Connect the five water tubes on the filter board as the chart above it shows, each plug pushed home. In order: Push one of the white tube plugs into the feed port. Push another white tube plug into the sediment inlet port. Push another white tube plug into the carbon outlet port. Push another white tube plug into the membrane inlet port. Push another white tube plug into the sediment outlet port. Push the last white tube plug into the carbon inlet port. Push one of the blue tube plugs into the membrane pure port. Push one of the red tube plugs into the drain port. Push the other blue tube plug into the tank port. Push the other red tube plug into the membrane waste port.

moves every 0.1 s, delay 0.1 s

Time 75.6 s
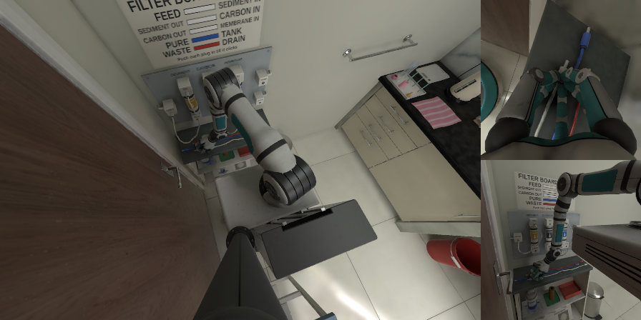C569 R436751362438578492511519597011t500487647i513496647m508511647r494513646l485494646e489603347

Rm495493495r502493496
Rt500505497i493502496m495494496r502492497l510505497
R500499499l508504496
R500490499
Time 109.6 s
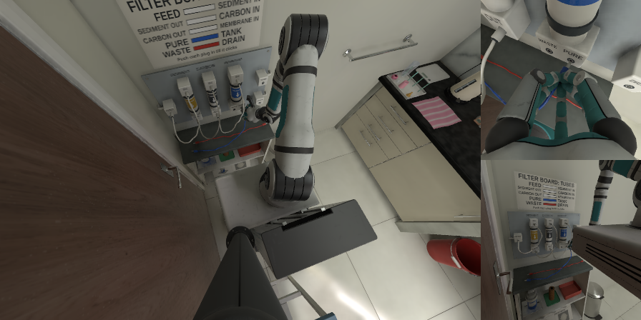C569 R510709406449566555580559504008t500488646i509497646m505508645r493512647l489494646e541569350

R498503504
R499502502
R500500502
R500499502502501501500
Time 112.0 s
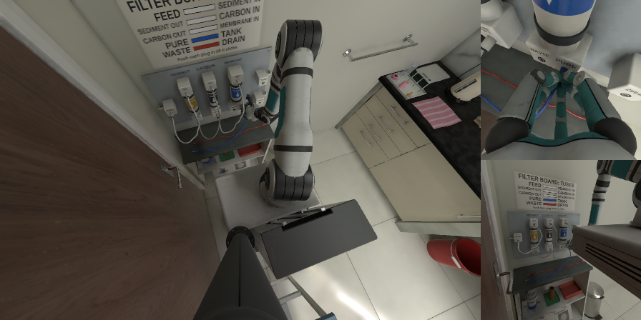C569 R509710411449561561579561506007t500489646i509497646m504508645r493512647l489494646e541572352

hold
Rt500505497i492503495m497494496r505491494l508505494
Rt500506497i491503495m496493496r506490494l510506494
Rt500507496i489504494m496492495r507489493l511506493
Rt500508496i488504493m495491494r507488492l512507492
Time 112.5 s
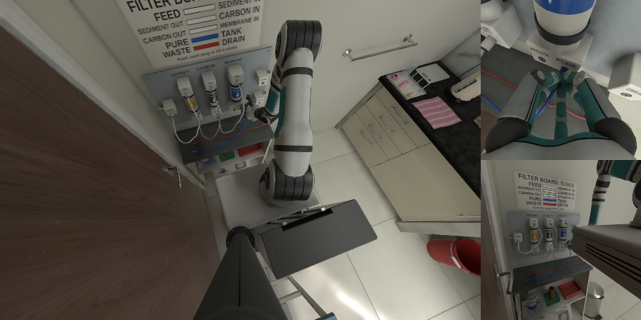C569 R509710411449560561579561506006t500489646i508497646m504508645r493512647l490494646e541572352

hold
R501499499501500500500t500502498i496502496m499497497r504493495l505504495
R500499501502501501500t500491500i509497499m507507500r496503498l493500499
Rt500483501i518494501m512514502r491510500l484497500
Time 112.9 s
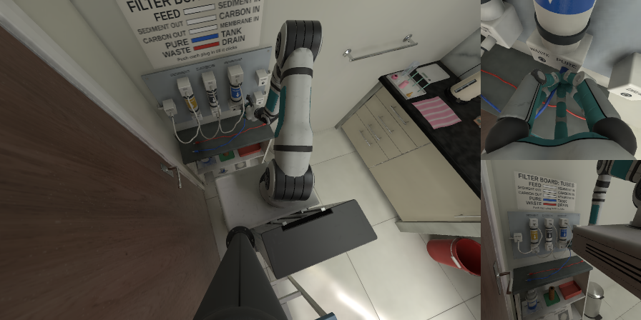C569 R509710411449560562579561506006t500489646i508497646m504508645r493512646l490494646e541572352

Ri517495501m512514502r490511500l483497501
Rt500490501r492510502l485497502
Rm504505501r497505501l494499501
hold
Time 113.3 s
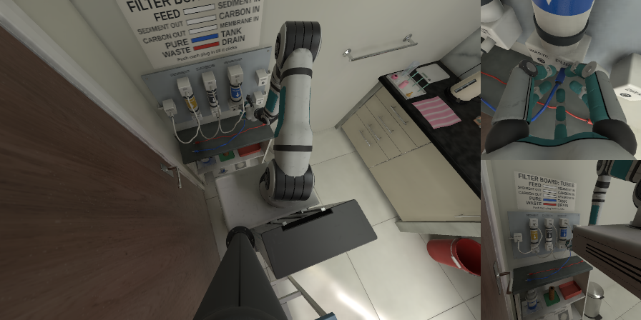C569 R509710411449559563579561506039t500472647i525492646m516521646r483523646l473491646e540573353

R501498499l501500500
R503494499
R506490497
R508487495
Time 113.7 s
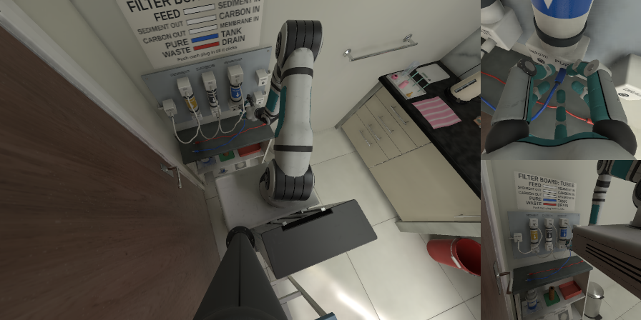C569 R510708411449559563579561506041t500472647i527491646m517523647r483523647l473491647e541571351

R509486494
R510486491
R512486488500501499500
R518491487500505498500
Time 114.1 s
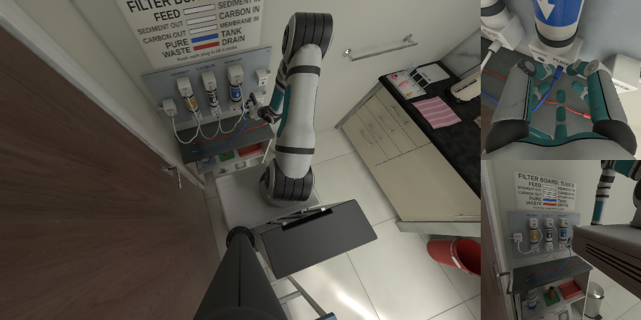C569 R513703408449559563579561506041t500472647i527491646m517523647r483523647l473491647e544567349

R524498489499510496500
R525506495499514495500
R524513499498517494500
R524519499498518493500
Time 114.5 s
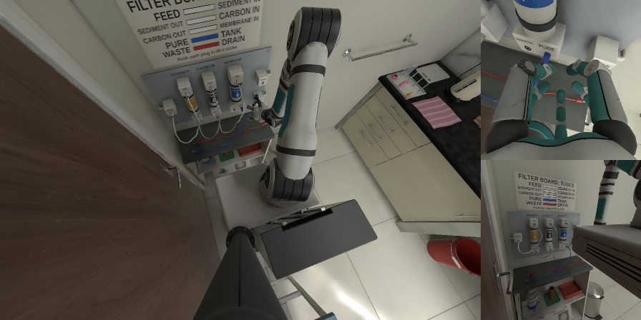C569 R525705406467563570583555489041t500472647i527492646m517523647r483524647l473491647e545564347

R524522497498517493500
R525524496498517493500
R526526495498517493500
R526528493498518493500
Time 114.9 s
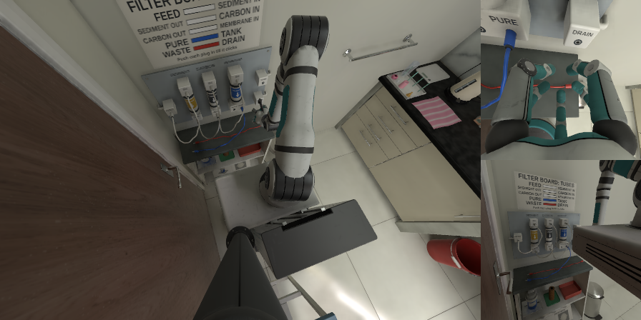C569 R536715405491567573582547467041t500472647i527492646m517523647r483524647l473491647e542571352

R525529492497518493500
R521529493497517494500
R516528494496517494500
R507526496496517493500
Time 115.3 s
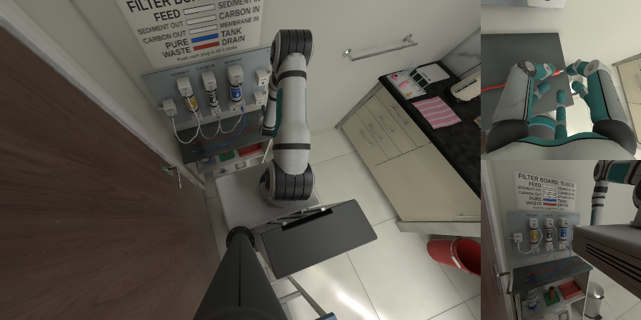C569 R545726402513570570576539448041t500472647i527492646m517523647r483524647l473491647e539579356

R496524498495517494500
R480520500494517495500
R467516501494516495500
R462512502495513496500
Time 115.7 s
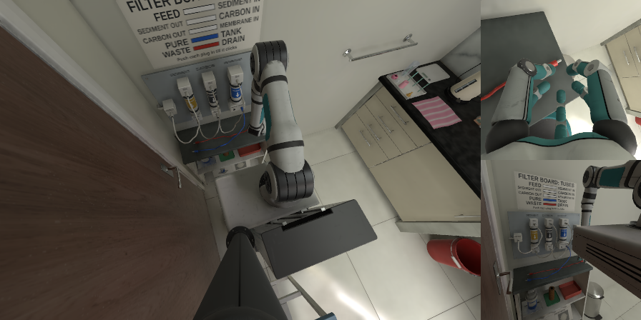C569 R540737402537573557562527426041t500472647i527492646m517523647r483524647l473491647e519589357

R465509502495511497500
R477505501497507498500
R488502500498503499500
hold
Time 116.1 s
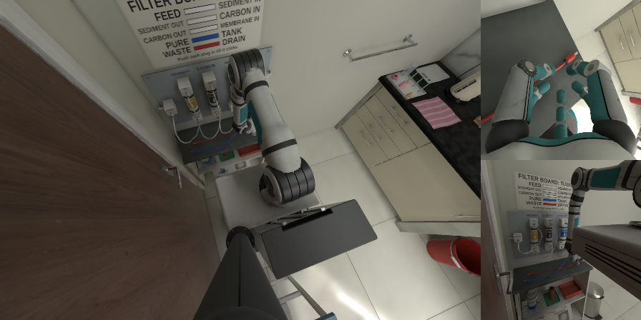C569 R530740402545574549554521419041t500472647i527492646m517523647r483524647l473491647e509592355

hold
hold
hold
hold
R509501506500501500500t500504500i497501500m498497500r502497500l503501500
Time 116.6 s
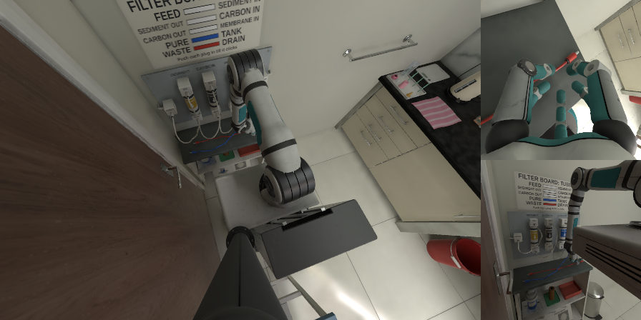C569 R529740402545575549554520418041t500472647i527492646m517523647r483524647l473491647e508593354

R517503512501502500500t500505500i496501500m497496500r503496500l505502500
R520504515501502500500t500505500m497496500r503496500
R519504514501502500500t500503499i496501499m497496498r503496498l504502498
R518505513t500510495i487504494m491488493r508488493l514504493
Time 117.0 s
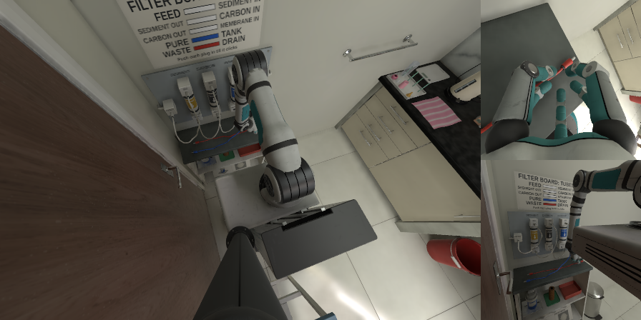C569 R536741407547574548552521417032t500476647i523493646m514519647r486520647l477493647e514596357

R516506512500501500500t500501500i499500500m499500500r500499500l501500500
R512508509t500504499i495501498m497496498r503496498l505501498
R508509506t500506497i492503496m495493496r505493496l508503496
R506509504499500501500t500497501i504499502m503504502r498503502l496499502
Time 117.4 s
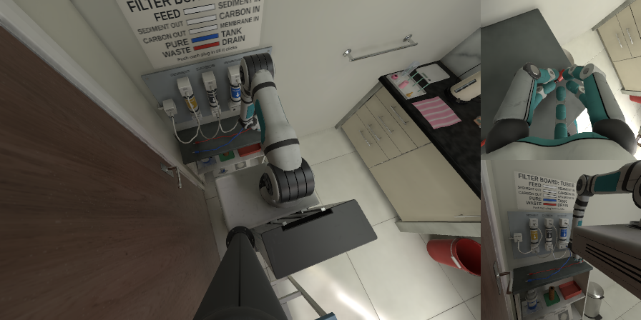C569 R541744412547574547551521416021t500480645i518494644m511515644r489515644l483494644e517599359

R504509502498500502500
R503507501498500503500
R502506500498500503500
R501503500t500499501
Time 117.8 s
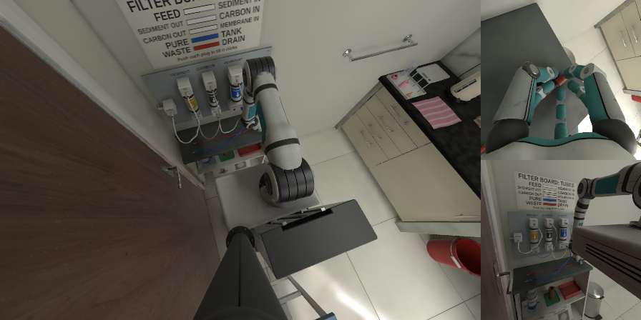C569 R543749413545577545550520416027t500478646i521493646m513518646r488517646l480493646e520602360

hold
hold
hold
R501500499t500502500i499500501m499499501r500499501l501500501
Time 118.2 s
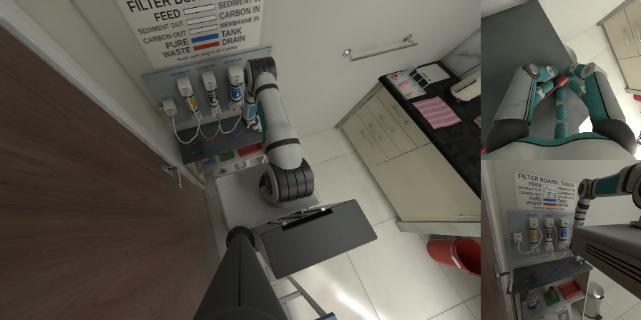C569 R543749413545577545550520416029t500477647i522493646m513518646r487518646l479493646e520602360

R501502499t500506500i496501501m497496501r502497501l504501501
R501502499t500509500i492502500m495494500r505494500l507502500
R501502499t500506500i492503500r503496500l505502500
R501503499t500506500m496495500r500499500l505503500
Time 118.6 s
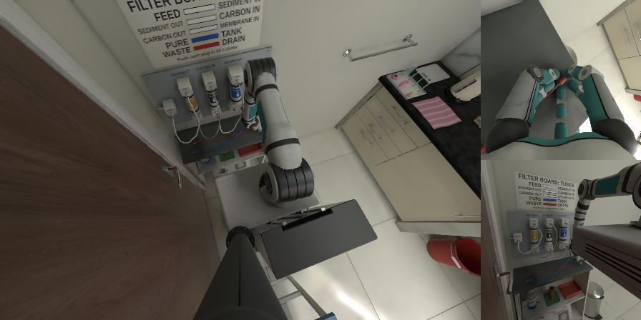C569 R543750413545578545550520416018t500484647i517494647m510515647r490515647l483493647e520603360

R502502499i495502500m497495500l505503500
R502502499t500504498i495502497m497496498r502495498l504503498
Rt500506496i491503494m495492494r504491496l508504495
R501501499t500506497i491503495m495493495r504490496l508504495
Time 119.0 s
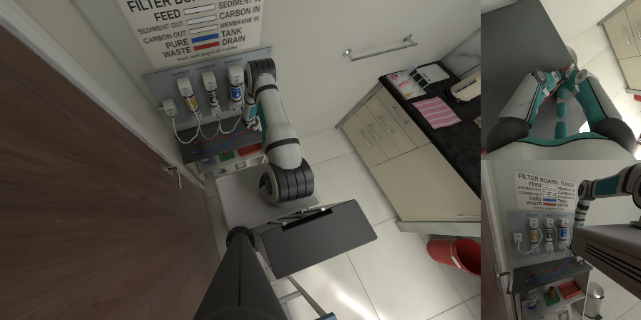C569 R543751413545577545550520416009t500489646i512496646m507510646r493512646l488494646e521603361

R501499499
R502490497
R502479495501498499500
R502472495501492499500
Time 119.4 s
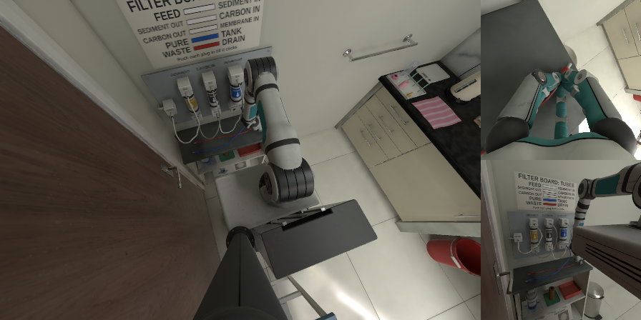C569 R543747412545577546551520416006t500490646i510497646m506508645r493511646l488494646e521599360

R502472495501486499500
R503474495501483500500t500499500i501500500m502502501r499500500l499502500
R503476495501482500500t500504498i494502497m498496498r503495497l506505496
R503477496501482500500i493502496m497495497r504494496
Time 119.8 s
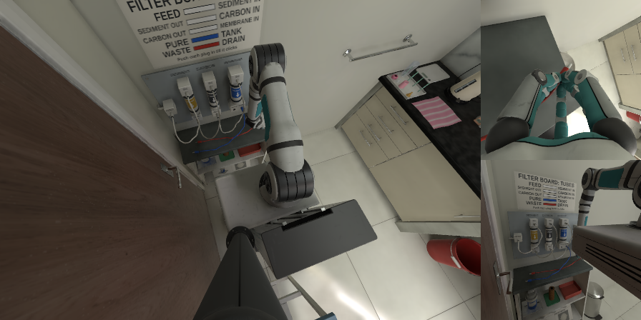C569 R544735411533576556569521431008t500489646i511496646m506509646r492512646l487493647e526587358

R502478496501482500500r504493496l508505495
R502479496501481500500
R502480496501481500500l507505496
R503480497501481500500
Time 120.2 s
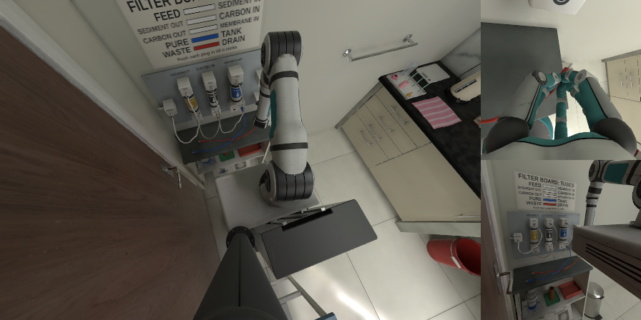C569 R544727410519575563584521450006t500490646i510497646m506508645r493511646l488494646e532580356

R502480497501481501500
R502480497501481501500
R501480497501482500500
R499482499502482500500
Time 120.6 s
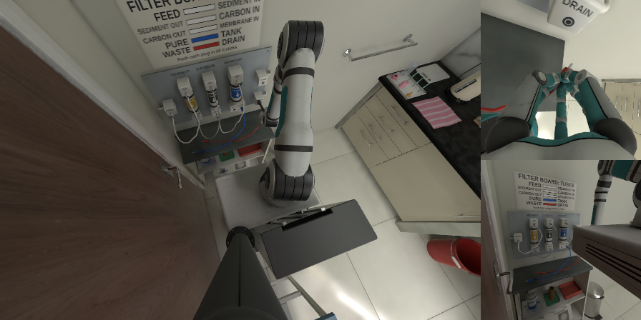C569 R544719409500574567595522476006t500490646i510497646m506508645r493512646l488494647e542572352

R496483502503481500500
R496485502503482500500
R497486501503485500500
R499490500502490501500
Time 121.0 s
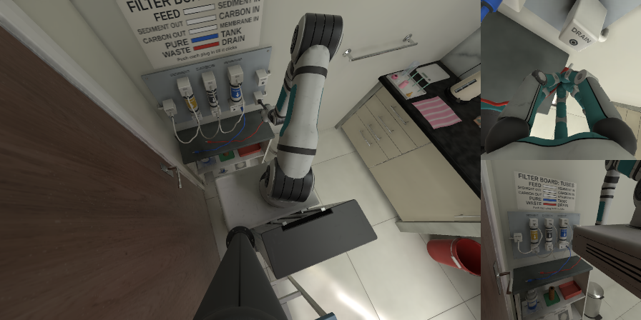C569 R541712409483572568598521502006t500490646i510497646m506508645r493512646l488494647e549567349

R499494500501494501500
hold
hold
hold
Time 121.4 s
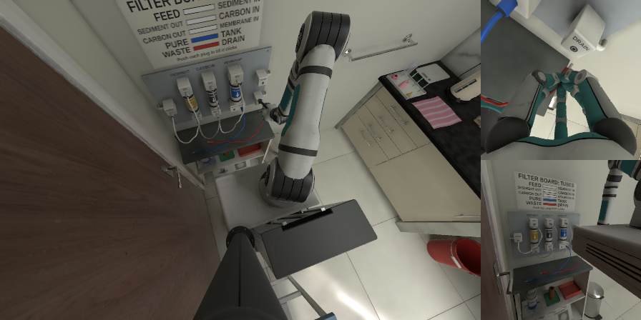C569 R541710410477571567597522510006t500490646i510497646m506508645r493512646l488494647e552566347

hold
hold
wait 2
R499499498
hold
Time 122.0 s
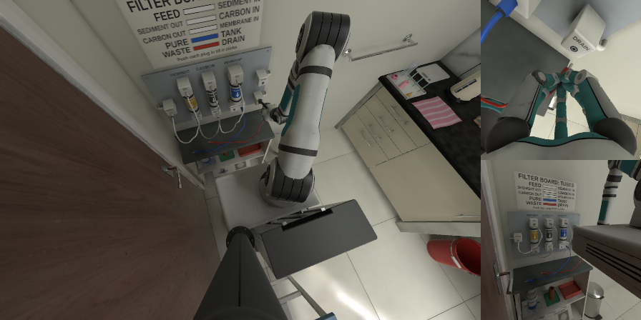C569 R541710410477571567597522510006t500490646i510497646m506508645r493512646l488494647e552566347

R500499499
hold
hold
R497498504500497500500
R495496509500493500500
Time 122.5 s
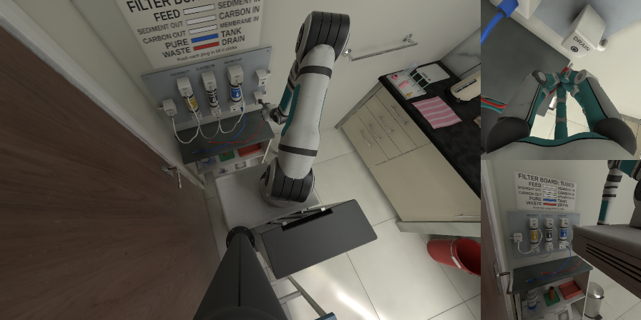C569 R541710409477571567597522510006t500490646i510497646m506508645r493512646l488494646e552566347

R494495511500492500500
R495495510500492500500
R497498508
R499501506
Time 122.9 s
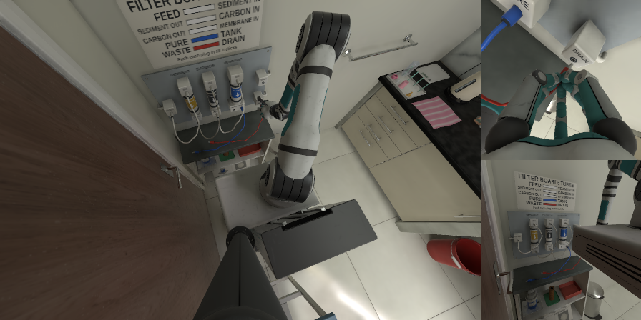C569 R538709414470571564595522521006t500490646i510497646m506508645r493512646l488494646e552566347

R499503505
R500503505
R500502503
R500501502
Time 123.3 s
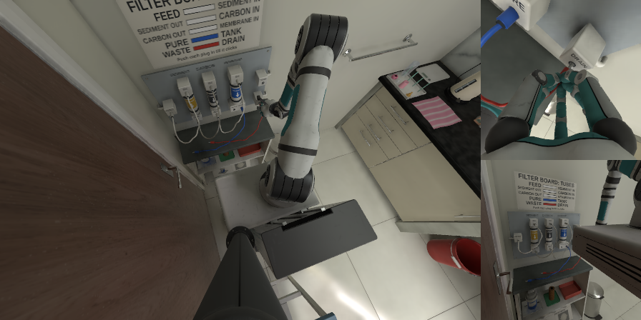C569 R537710417469571564595522521006t500490646i510497646m506508645r493512646l488494646e552568349

R500499502501500500500
R500498504502500501500
R500497505503500501500
R500497506503500501500
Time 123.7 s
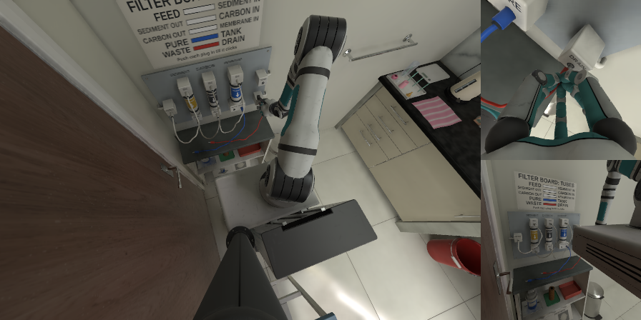C569 R537710418469570565595523521006t500490646i510497646m505508645r492511646l488494647e552569349

R499497507503500501500
R499498506
R498497508502500501500
R497497509503500501500
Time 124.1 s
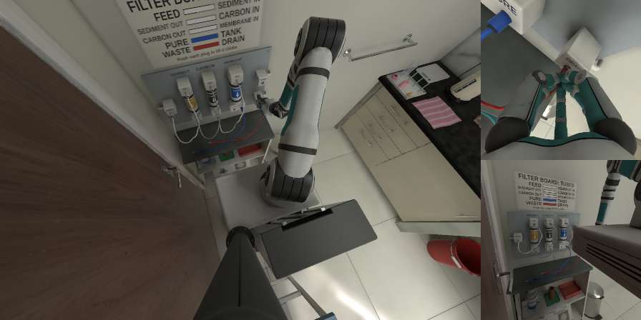C569 R537710420468568566595523522006t500490646i510497646m505508645r492511646l487494647e552570350

R497497511
R497497513
R497497511
R497495509
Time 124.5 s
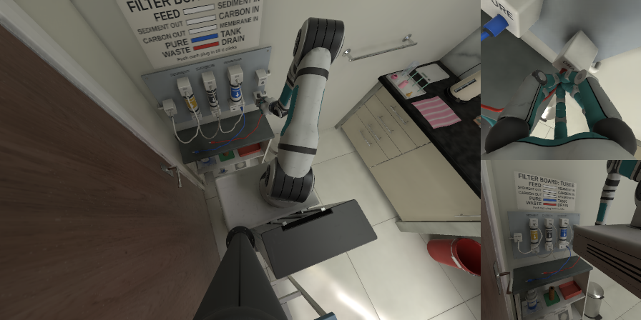C569 R536710422468567567595523522006t500490646i510497646m504508645r491512646l486494647e551570351

hold
R498496508m499496498
R499499503
R501501499
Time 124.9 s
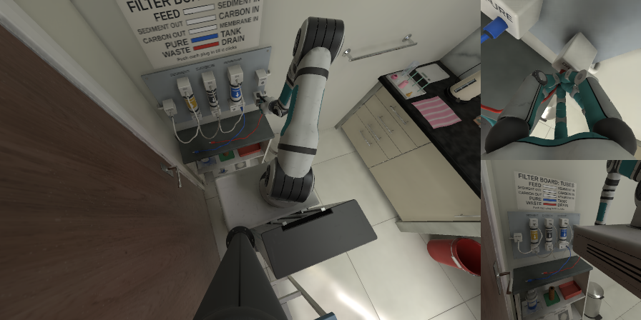C569 R536709422468567567595523522006t500491646i510497646m504508645r491513647l484495648e551570350

R502501497
R502501495500500500500
hold
hold
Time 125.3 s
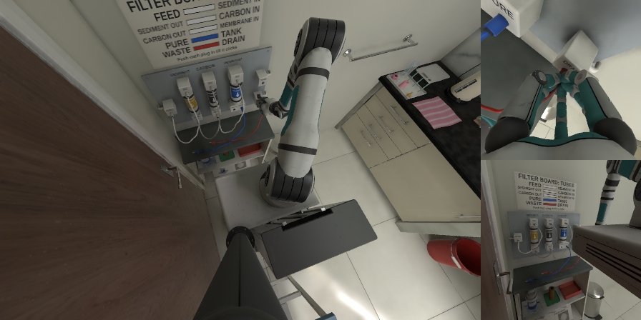C569 R537710421468566567595523522005t500491646i510497646m505507645r494512646l487494647e552570350

hold
hold
hold
R500499499t500501498i495501497m499498498r501495497l506504496
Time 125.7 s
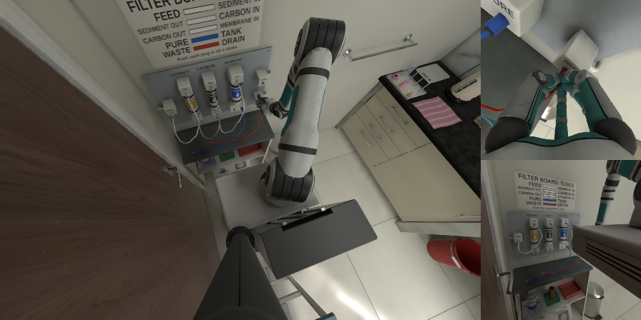C569 R537710420468566568595523522005t500491646i511497646m505507645r494512646l487494647e553570350

R500499500501500501500t500493500i504499499m504505500r497501499l498501498
R500499500t500484501i513496501m510513502r491509501l489498500
Rt500482501i516495501m511515502r490511501l486497500
Rt500487501r491511501l485497501
Rr495506500l492498500
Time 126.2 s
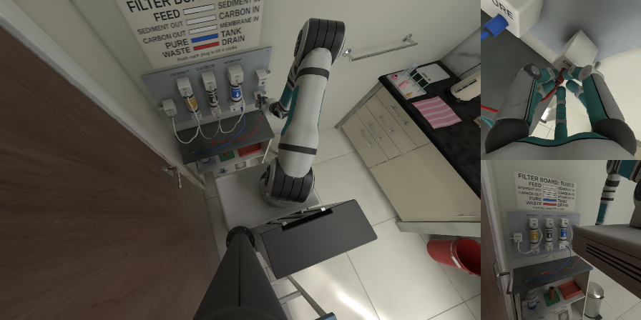C569 R537710421467566568594524523032t500475646i522493646m514519646r486520646l478492646e553571350

Rr498502500l497499500
hold
R501494498
R502488496
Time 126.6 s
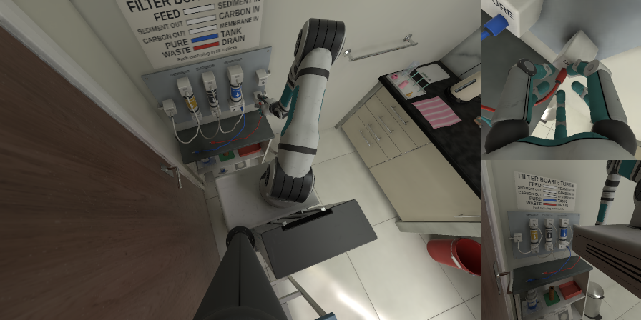C569 R537710421467566568594524523041t500471647i527491647m517523646r483523646l472491646e553571350

R503485494
R503485492
R505485488
R505484484500499500500
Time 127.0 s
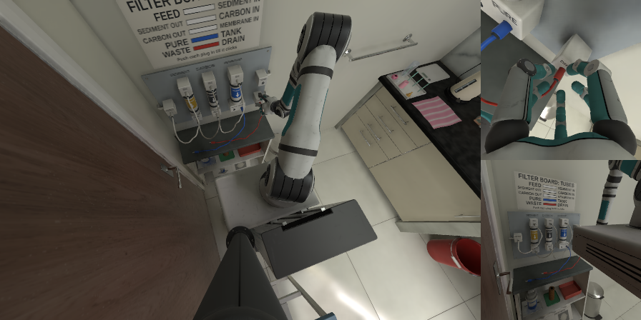C569 R538704419467566568595524523041t500471647i527491647m517523646r483523646l472491646e553566347

R501487477500497500500
R495492471500494499500
R488497466500492499500
R484501463500491500500
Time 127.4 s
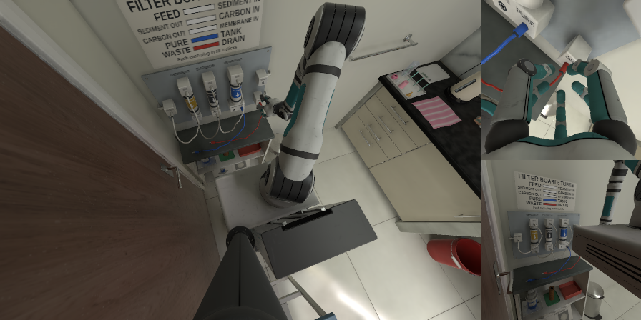C569 R538699410465566566594523527041t500471647i527491647m517523646r483523646l472491646e554560342

R481505461499489500500
R479507461499488500500
R477509461499488500500
R474512462499488500500
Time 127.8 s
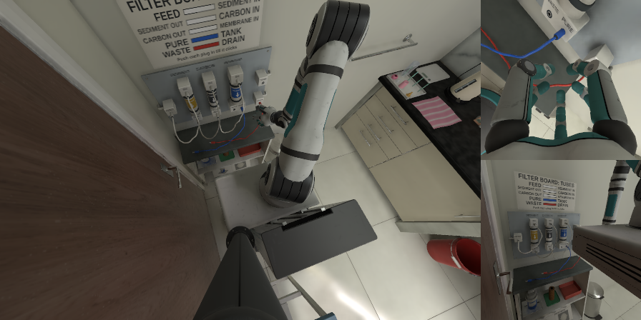C569 R530701393456567560589523541041t500471647i527491647m517523646r483523646l472491646e555559341

R472516463499488499500
R471519464499487499500
R470523467499487500500
R469526470499488500500
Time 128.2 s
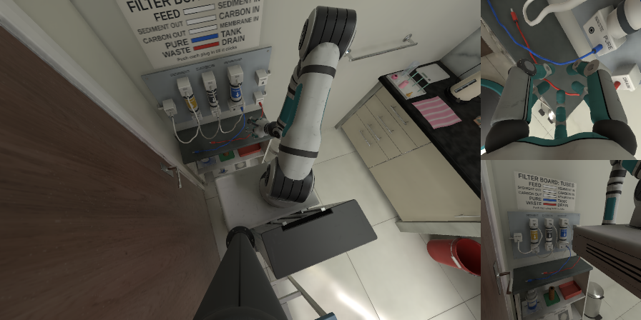C569 R516709375445568548579522558041t500471647i527491647m517523646r483523646l472491646e551566348

R467527473499488500500
R465528476499488500500
R462526479500488500500
R460524482500488500500
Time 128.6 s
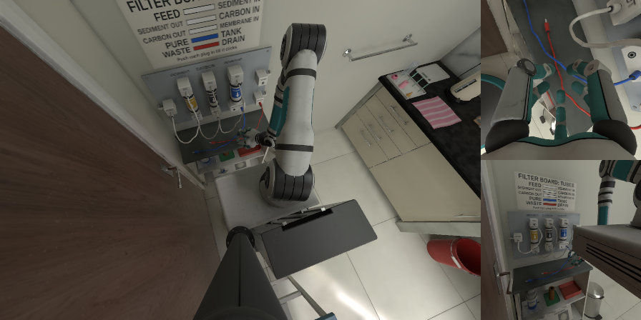C569 R503720365439569538569523569041t500471647i527491647m517523646r483523646l472491646e543576354

R458521486499488499500
R457518489499488499500
R456515492500489500500
R456513494500490500500
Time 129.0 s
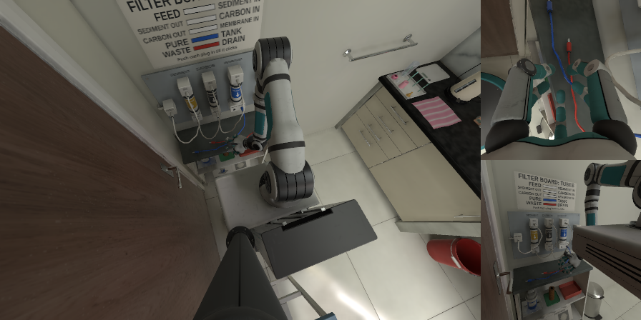C569 R483731358433570525554523581041t500471647i527491647m517523646r483523646l472491646e519587357

R457511497500490499500
R458510498500490499500
R459509499500490500500
R460508499500491500500
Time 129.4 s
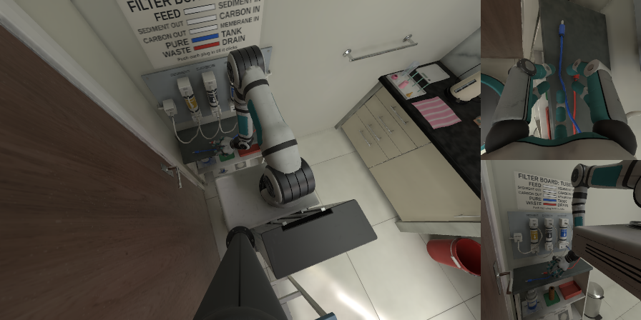C569 R466736356431571516543522588041t500471647i527491647m517523646r483523646l472491646e506590353

R464508499500492500500
R469506499501493500500
R480503499501495500500
R491501499
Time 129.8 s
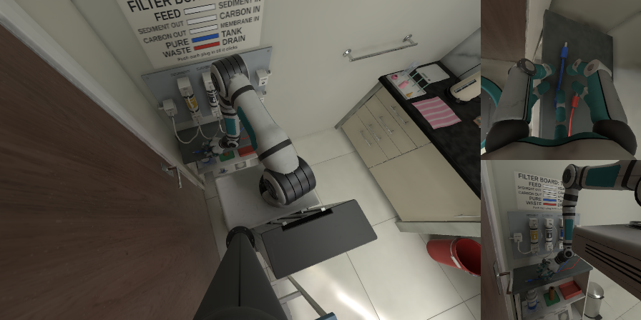C569 R448740355430571507531521593041t500471647i527491647m517523646r483523646l472491646e494594348

R498500499500499500500
hold
hold
hold
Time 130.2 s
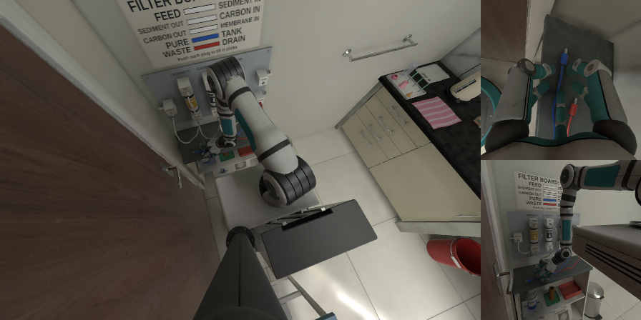C569 R447740355430571506529521593041t500471647i527491647m517523646r483523646l472491646e494594347

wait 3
R502499500
hold
R502499500
hold
hold
R492500501500501500500t500502500i498500500l501501500
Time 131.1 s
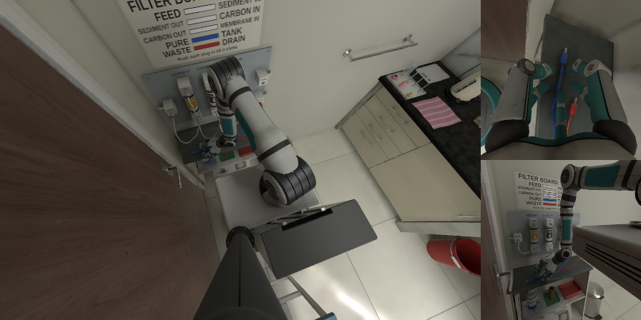C569 R447740355430571506529521593041t500471647i527491647m517523646r483523646l472491646e494594348

R483501503t500505500i495501500m498497500r502497500l504502500
R480501503
R481502503499501500500t500504500i496502500m498497500r502497500l504501500
R484505503t500501500i499501500m499500500r501500500l501500500
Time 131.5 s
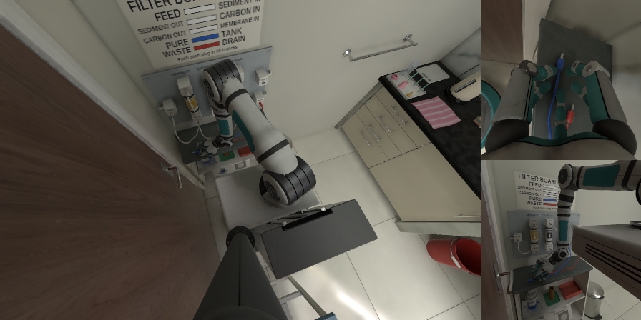C569 R441741356430571506530521593036t500475647i524492647m515521646r484522646l475492646e490595345

R487507502t500506498i492503496m495494497r505494497l508502497
R491507501t500501500i499500500m500500501r500499500l501500500
R494507501t500501500i498500500m500499500r500499500l501500500
R497508500t500505498i493502497m496494497r504494497l507502497
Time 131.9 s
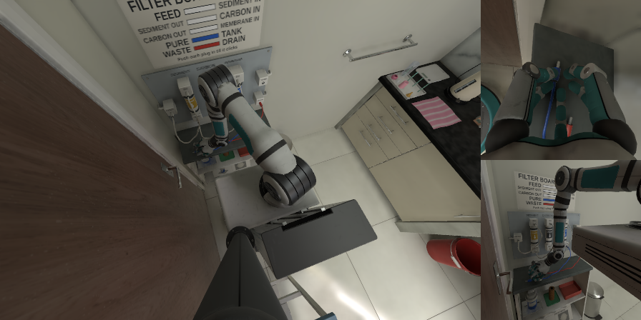C569 R435744358430571506531522592027t500479646i519494645m512518645r487518645l480493645e487598344

R498509499t500499501i502500501m500500501r500500501l499500501
R499508499t500498501i503499501
R499506500m502503502l496499502
R500503500
